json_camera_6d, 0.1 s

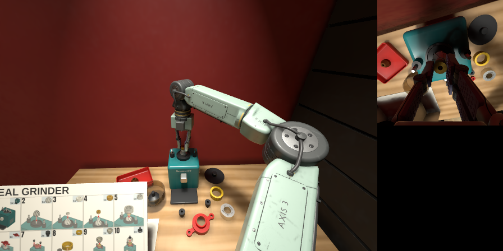R -24 87 607, -1 88 47, 98 11 -19, 21. Base. Camera 578, 0 -88 -47
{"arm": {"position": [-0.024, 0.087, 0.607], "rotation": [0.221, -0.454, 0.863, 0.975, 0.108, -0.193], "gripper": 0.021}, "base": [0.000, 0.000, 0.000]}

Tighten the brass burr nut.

{"arm": {"position": [-0.022, 0.087, 0.609], "rotation": [0.680, -0.347, 0.646, 0.733, 0.320, -0.600], "gripper": 0.014}, "base": [0.000, 0.000, 0.000]}
